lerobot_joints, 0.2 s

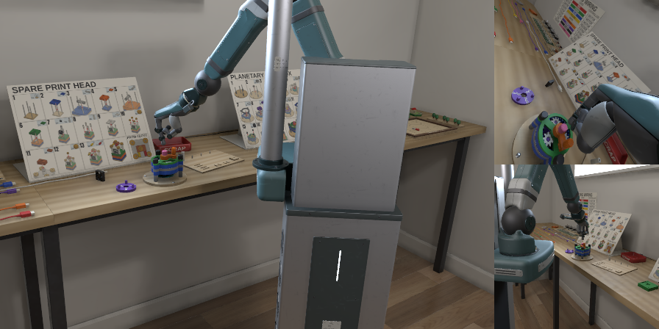R joints -68 19 126 -8 0, 237 487 122, 4 11 -99, 37 92 12, 0, tips 21 44 81, 17 48 124, 6 44 75. Torso joints 609. Base. Camera -1191 221 558, 94 1 -33, 2 -100 4
{"j1.pos": -68.3, "j2.pos": 18.8, "j3.pos": 125.6, "j4.pos": -8.1, "j5.pos": 0.3, "grip.pos": 0, "thumb_x.pos": 21.1, "thumb_y.pos": 44.0, "thumb_z.pos": 80.6, "index_x.pos": 17.5, "index_y.pos": 47.8, "index_z.pos": 124.3, "middle_x.pos": 5.7, "middle_y.pos": 43.9, "middle_z.pos": 74.7, "t1.pos": 609.5, "forward.pos": 0.0, "left.pos": 0.0, "turn_left.pos": 0.0}

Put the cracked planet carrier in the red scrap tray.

{"j1.pos": -68.4, "j2.pos": 19.4, "j3.pos": 121.8, "j4.pos": 0.4, "j5.pos": 0.0, "grip.pos": 0, "thumb_x.pos": 21.0, "thumb_y.pos": 44.1, "thumb_z.pos": 80.6, "index_x.pos": 16.8, "index_y.pos": 47.0, "index_z.pos": 124.1, "middle_x.pos": 5.7, "middle_y.pos": 43.9, "middle_z.pos": 74.6, "t1.pos": 609.5, "forward.pos": 0.0, "left.pos": 0.0, "turn_left.pos": 0.0}
